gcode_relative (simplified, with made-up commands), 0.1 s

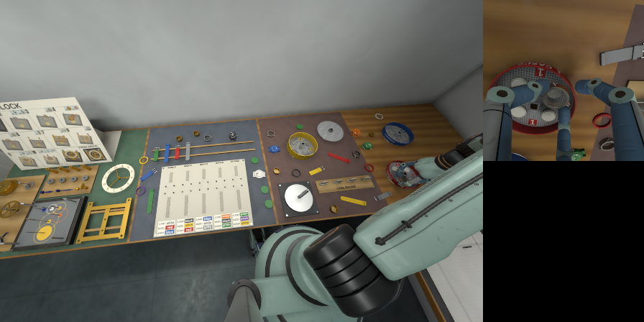R 208 -535 842, -3 5 -100, 45 89 3, 40, tips 0 -29 146, 23 13 145, -24 15 146. Base. Head -6 63. Camera 35 204 1510, 45 -5 -89, -11 -99 0

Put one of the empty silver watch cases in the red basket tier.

G91 G1 X1.6 Y-0.5 Z-3.2 A0.9 B0.8 C0.3 S24.8
